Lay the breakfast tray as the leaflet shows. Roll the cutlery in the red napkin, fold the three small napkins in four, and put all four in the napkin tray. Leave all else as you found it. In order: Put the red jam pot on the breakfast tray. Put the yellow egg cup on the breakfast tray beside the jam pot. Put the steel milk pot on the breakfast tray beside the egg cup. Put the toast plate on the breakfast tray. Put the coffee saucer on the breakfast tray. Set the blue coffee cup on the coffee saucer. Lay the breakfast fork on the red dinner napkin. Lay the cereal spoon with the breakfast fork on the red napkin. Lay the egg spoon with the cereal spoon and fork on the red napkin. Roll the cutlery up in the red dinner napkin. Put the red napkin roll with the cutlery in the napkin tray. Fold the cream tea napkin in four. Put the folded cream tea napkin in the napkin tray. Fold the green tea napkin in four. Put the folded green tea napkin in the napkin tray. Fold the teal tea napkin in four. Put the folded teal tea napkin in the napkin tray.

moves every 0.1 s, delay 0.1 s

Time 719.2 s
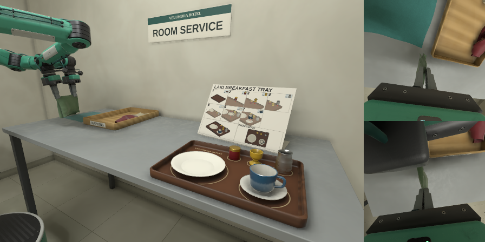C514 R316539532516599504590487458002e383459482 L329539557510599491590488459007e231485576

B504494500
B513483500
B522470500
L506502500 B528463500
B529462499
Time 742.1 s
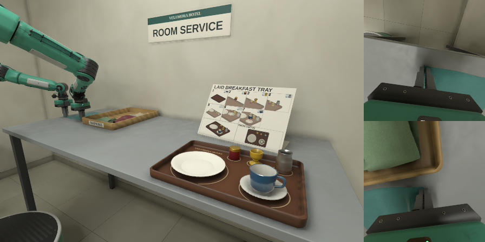C514 R330583568501600502448503414002e382497495 L285583599500600499552500585002e199501576

hold
hold
L500503500
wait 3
R499495497 L498497496
R498490494 L496492493
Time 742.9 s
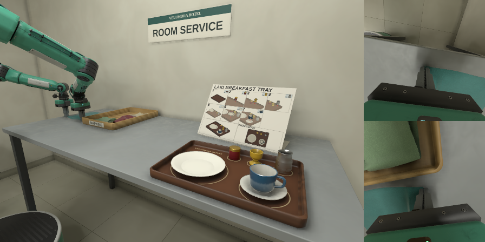C514 R330583568501600502448503414002e382497495 L286583599500600499552501585002e199501576

R498486493499500501500 L495487492501500500500
R497484491 L495485491
R496484490499500501500 L495485491
R495485489 L495485489
R494485487 L493484487
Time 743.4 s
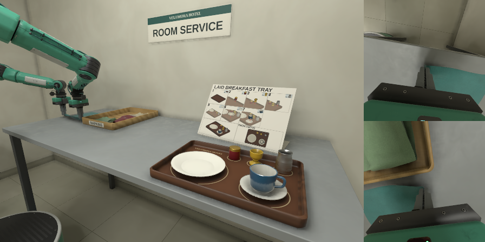C514 R328575563500600501448501414002e386494493 L283576595500600500552500585002e194498576

R492484485 L491483485
R492483484 L490483483
R491483483 L489483482
R491484483 L490484482
R491486482 L490485482
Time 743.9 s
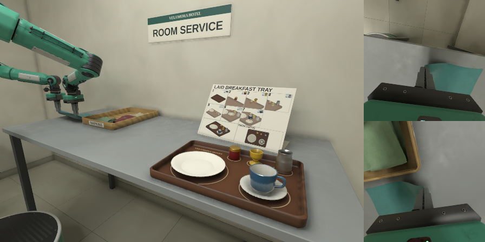C514 R324568556500600501448501414002e389491491 L278568588500600500552500585002e186495575

R491487482 L490487482
R491489482 L490488481e489493499
R490490482 L490489481e490493499
R490492481 L489490481e489495498
R490493481 L489492480e490497497
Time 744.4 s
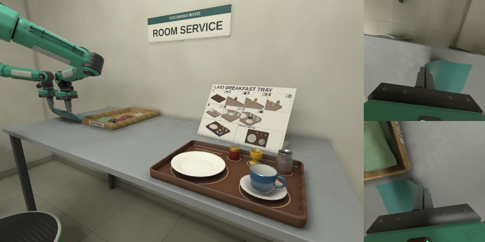C514 R318561547500600501448501414002e391490490 L272562578500600500552500585002e180492574

R490493481499500500500 L489493480e490497497
R490493481 L489493480
R490493481 L489493481
R492494484 L491493484
R494495487 L493495487
